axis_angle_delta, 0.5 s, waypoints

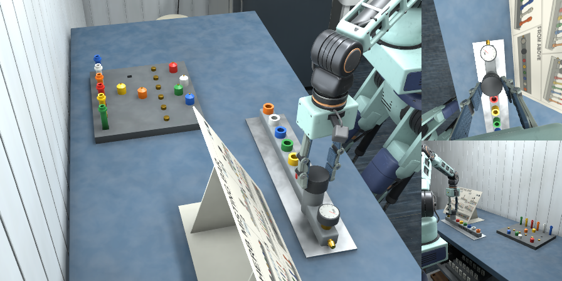R 437 451 113, 0 0 -100, 99 16 0, 51. Base. Camera 804 1185 834, -15 -77 -62, -98 20 -1

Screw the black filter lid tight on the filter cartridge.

position: 0.0 0.0 0.0; rotation: 0.00 0.00 -1.00 17.6; gripper: 4.7
base: 0.0 0.0 0.0
